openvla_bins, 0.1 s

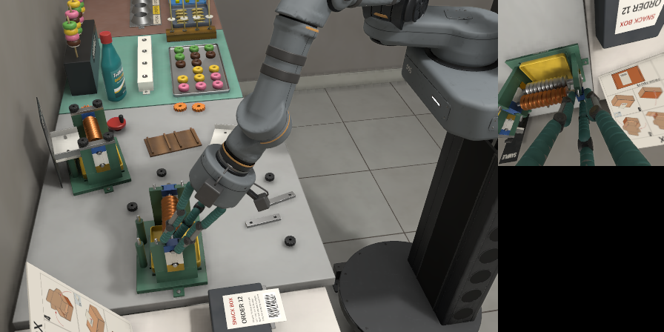R -136 135 927, -54 71 45, 56 71 -43, 22. Base. Camera 821, 0 -77 -64

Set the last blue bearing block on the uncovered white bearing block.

128 128 128 128 128 128 52 128 128 128
